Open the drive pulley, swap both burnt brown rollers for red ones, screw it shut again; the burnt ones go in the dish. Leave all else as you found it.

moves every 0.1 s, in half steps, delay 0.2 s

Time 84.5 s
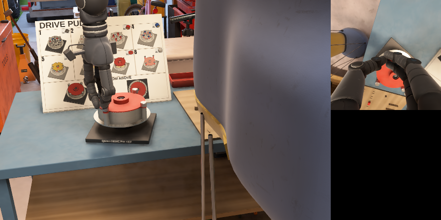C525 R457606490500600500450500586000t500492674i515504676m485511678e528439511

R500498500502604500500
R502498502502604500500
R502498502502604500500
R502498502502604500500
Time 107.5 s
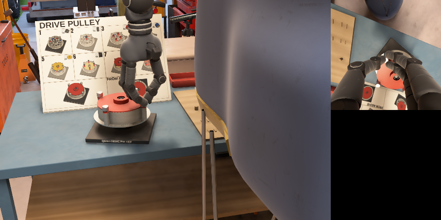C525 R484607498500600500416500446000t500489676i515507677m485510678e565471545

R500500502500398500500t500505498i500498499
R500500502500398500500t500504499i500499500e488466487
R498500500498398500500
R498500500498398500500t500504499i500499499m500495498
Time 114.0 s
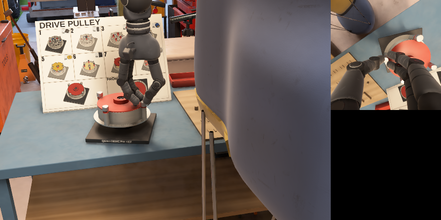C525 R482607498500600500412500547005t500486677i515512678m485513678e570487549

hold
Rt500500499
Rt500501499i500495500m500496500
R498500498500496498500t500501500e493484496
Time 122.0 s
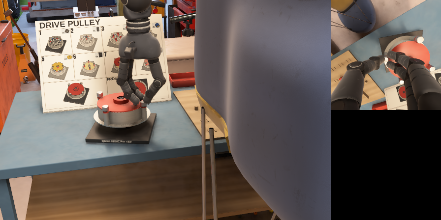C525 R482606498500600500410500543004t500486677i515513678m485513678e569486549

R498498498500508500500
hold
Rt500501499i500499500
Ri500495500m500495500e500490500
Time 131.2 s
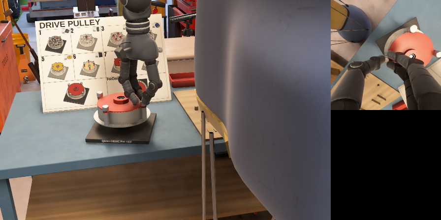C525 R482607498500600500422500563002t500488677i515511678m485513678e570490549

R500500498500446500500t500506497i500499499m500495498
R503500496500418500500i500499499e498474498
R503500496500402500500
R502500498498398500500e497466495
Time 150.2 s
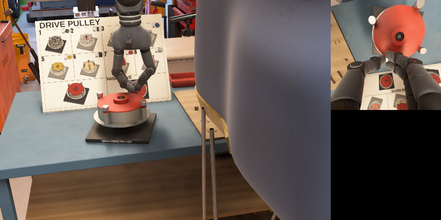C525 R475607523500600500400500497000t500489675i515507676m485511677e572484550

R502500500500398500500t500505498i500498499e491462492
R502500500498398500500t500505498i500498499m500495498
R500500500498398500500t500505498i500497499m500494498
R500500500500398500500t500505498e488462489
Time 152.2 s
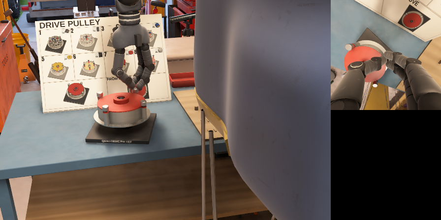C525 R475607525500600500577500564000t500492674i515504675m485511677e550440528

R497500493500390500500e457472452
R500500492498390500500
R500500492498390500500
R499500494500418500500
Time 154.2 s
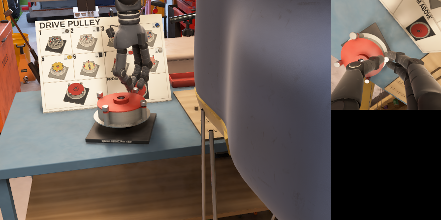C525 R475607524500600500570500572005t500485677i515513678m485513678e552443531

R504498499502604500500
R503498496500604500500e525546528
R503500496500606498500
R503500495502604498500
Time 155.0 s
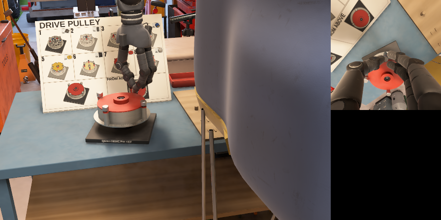C525 R476606525500600500574500433005t500486677i515513678m485513678e565462544

R500498492502596498500e510542512
R499498494502592498500e507528507
R497498493502588500500e505520505
R497500493500590500500e505524505
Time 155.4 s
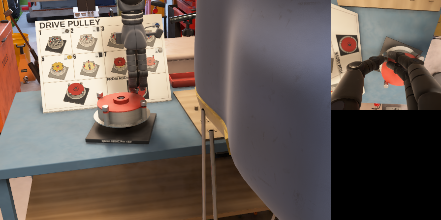C525 R477606524500600500520500402005t500486677i515513678m485512678e569470547

R497498493500596500500
R497498493500600500500
R497498493500600498500e507542507
R495498495502600498500
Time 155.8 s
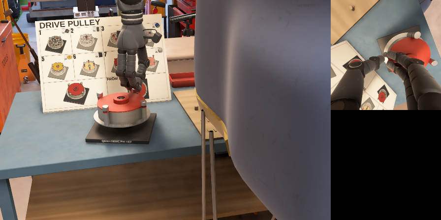C525 R477606523500600500446500416005t500486677i515513678m485512678e571475548

R493498494502600498500
R493498494500600500500e507538506
R495498497500600500500e505536503
R494498499502600500500
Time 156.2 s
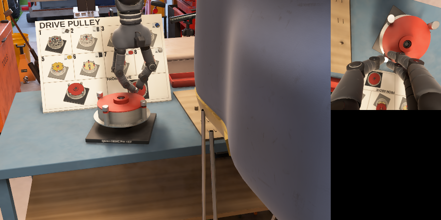C525 R476606523500600500406500466004t500486677i515513678m485512678e573484550

R495502497502600498500e500538502
R494498501502600498500
R494502499500598500500
R496502497500570500500
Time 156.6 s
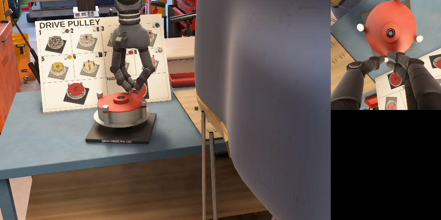C525 R475606523500600500411500546004t500486677i515513678m485512678e574491550

R498498498502530500500e500506500
R498498498502506500500
hold
Rt500502500i500497500m500498500
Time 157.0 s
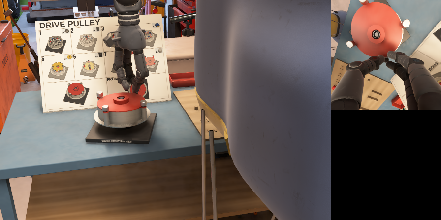C525 R474607523500600500437500578005t500486677i515513678m485512678e574496551

Rt500505500i500494500m500495500e498494502
R498500498500496500500t500505500m500495500e496486499
R499502496500486500500t500503498i500498498m500497498e494480499
R499502496500472500500t500504497i500498498m500497498
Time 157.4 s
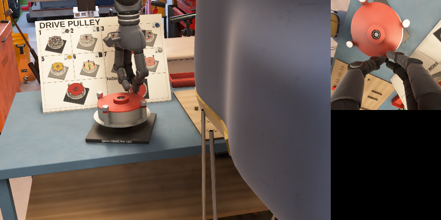C525 R474607523500600500437500578001t500487677i515511679m485511678e574495551

R501502496500446500500
R503500496500418500500
R503500495498402500500e495472497
R503500496498398500500t500504499m500496499
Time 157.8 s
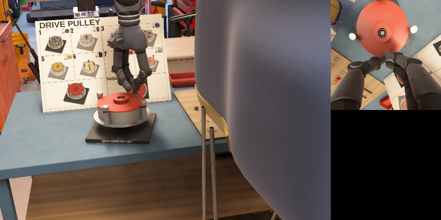C525 R475607523500600500417500556000t500489675i515507677m485511678e573490550

R503500496500398500500
R503500496500398500500t500505498i500498499m500495498e493462494
R502500498498396500500
R502500498498396500500t500506498i500497499m500494498
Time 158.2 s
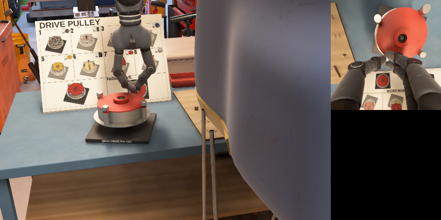C525 R476607523500600500401500485000t500490675i515507677m485510678e572484550

R502500498498398500500i500497499m500494497e495466495
R502500500500398500500t500506498m500493497
R502502500500396500500t500507497i500497498e486462489
R502502502498398500500i500496498m500492496
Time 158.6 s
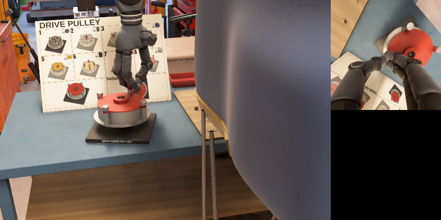C525 R476607523500600500438500422000t500492675i515505676m485510678e570475548

R500502502498398500500t500508496e490464490
R500502502498398500500t500509496i500496498m500491496
R498500502500398500500i500495498m500490496e481462484
R498500500500398500500t500510496
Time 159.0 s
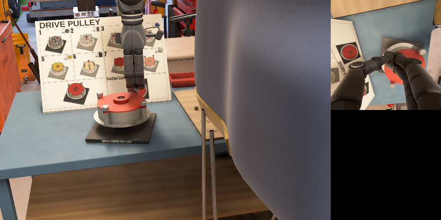C525 R477607524500600500508500400000t500492675i515505676m485510678e567466545

R496500499498398500500e476460479
R496502499498396500500
R494502499500396500500
R495502497500394500500e469464473
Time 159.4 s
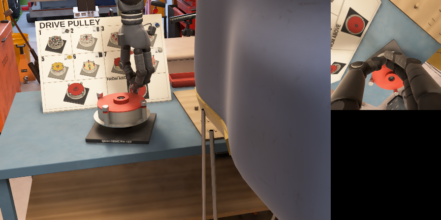C525 R476607525500600500574500433000t500492675i515504676m485510678e563457541

R495500497500394500500
R495502497500394500500e466462469
R495502495500394500500
R495500495500394500500
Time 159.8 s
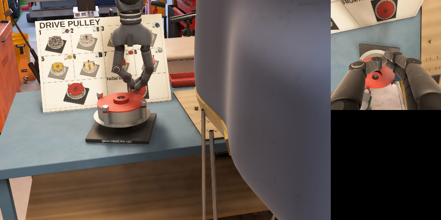C525 R475607525500600500600500504000t500493675i515504676m485511678e557448536

R495500495500394500500e461468461
R497500493500394500500
R497500493500392500500
R497500493500390500500m500489495e456472454
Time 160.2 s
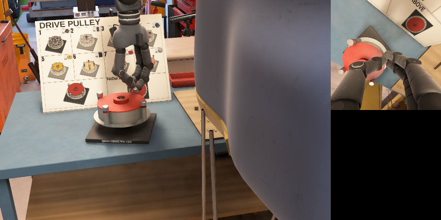C525 R474607525500600500575500566000t500493675i515504676m485511678e549439528

R499500494500390500500
R499500494500390500500
R499500494500406498500
R499500496500448498500
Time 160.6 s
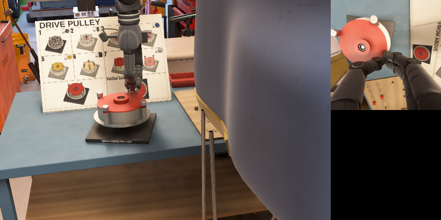C525 R474607523500600500494500600000t500493675i515504676m485511678e541432518

R498500498500484500500
hold
hold
R498500500500502500500t500508496
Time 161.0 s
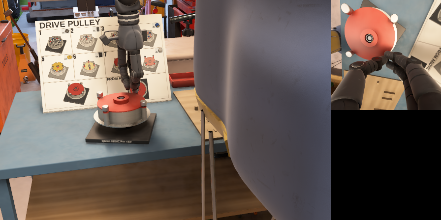C525 R474607523500600500461500592000t500493675i515504676m485511678e536428512

R498498500500508500500t500503498i500500499m500494497e512516521
R498498500500528500500t500496500i500506501m500499499e539532551
R498498500500550500500t500493502i500508502m500502500e557550573
R500498500502578500500m500503500
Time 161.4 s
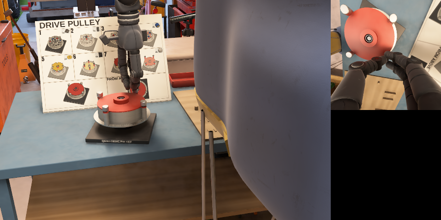C525 R474607523500600500465500594000t500492675i515505676m485511678e537429513

R502496502502600500500t500494503
R500496500502608500500t500497501
R500498500502610500500t500499500
R502500500500608500500t500501499
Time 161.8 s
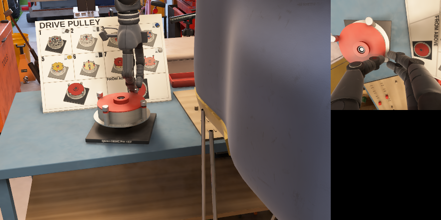C525 R474606524500600500515500599004t500486677i515512677m485513678e548438526

R504500501500606500500m500499500
R504500501502604498500t500501500e525544529
R502498498502604498500
R501498496502604500500
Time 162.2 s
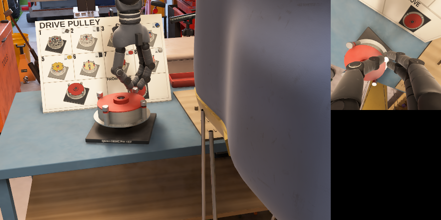C525 R475606525500600500586501550005t500485676i515512678m485513678e557448535

R503498496500606500500e527548528
R505498497500604500500
R505498497502602498500
R503500495500602498500e517546518
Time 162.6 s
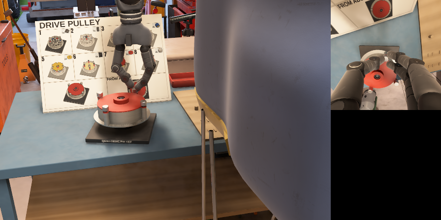C525 R476606525500600500597500476004t500486677i515512678m485512678e563456541

R499498494500602500500
R499500494502600500500
R502498492502598498500e512542513
R500498492500594498500e508538510
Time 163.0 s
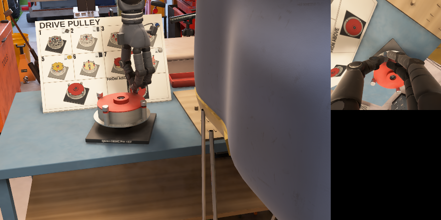C525 R477606524499600499554500416004t500486677i515512678m485512678e568465546

R497498493500590500500e503522505
R499500494502588500500
R497498493502592498500e503526505
R497500493500598498500
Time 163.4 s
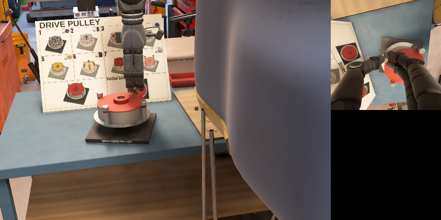C525 R477606524500600500489500401004t500486677i515512678m485512678e570472548

R495498493500600500500
R495498495500600500500e511540508
R495498495500600500500
R495498495502600498500
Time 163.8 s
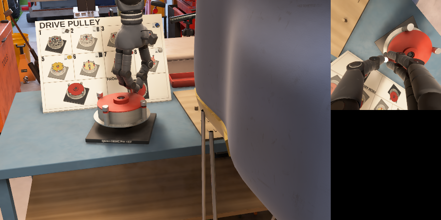C525 R476606523500600500426500433004t500486677i515512678m485512678e572479549

R495500495502600498500e500538502
R493498496502600500500
R495500497500600500500
R496500499500600500500
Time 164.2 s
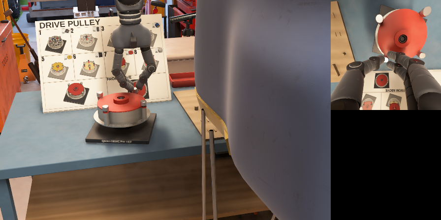C525 R475606523500600500400500500004t500486677i515512678m485512678e573487550

R496502499502600498500
R494500499502590498500e498522500
R495500497500554500500
R498498498500518500500
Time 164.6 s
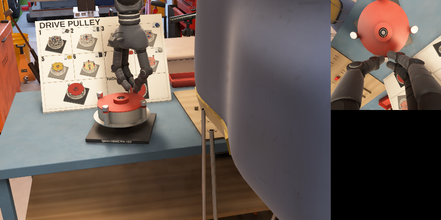C525 R475606523500600500420500561004t500486677i515512678m485512678e574495551

hold
hold
hold
Rt500501500
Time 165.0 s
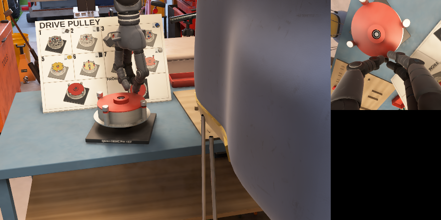C525 R475607523500600500437500578004t500486677i515512678m485513678e574496551

Rt500505500i500496501e498492500
R498500498500494500500t500503500e496480499
R498500498500482500500t500500499i500495500e494468499
R498500498500466500500t500504498i500498498m500498499e498486500
R501500496500438500500t500506498i500498498m500497499
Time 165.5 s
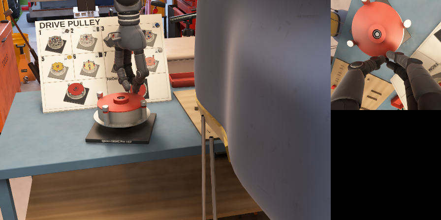C525 R475607523500600500435500576001t500487677i515509679m485513678e574494551

R503500495500412500500
R503498496500400500500m500496499e495466497
R503500496500398500500t500503499m500497499
R502500498500398500500t500504499i500499500
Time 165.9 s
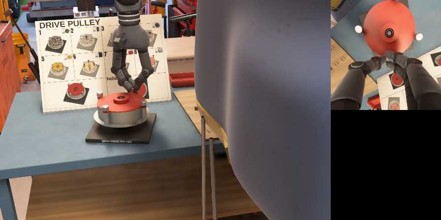C525 R475607523500600500406500534000t500491676i515507677m485511677e573489550

R502500498498398500500t500504498m500497499e498470498
R502502500498398500500t500505498i500498499m500496499
R502502500498398500500e491462492
R502502500500398502500t500506498i500497499m500495498
